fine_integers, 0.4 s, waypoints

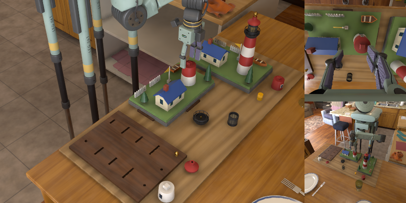R 524 3 164, 0 0 -100, -2 100 0, 63. Base. Camera 1171 -940 996, -49 55 -68, 75 66 0
52416,273,16405,317,-31405,-11,6331,0,0,0

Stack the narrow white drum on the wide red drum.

60704,-13937,14985,7543,-30493,-83,6331,-4,-10,0
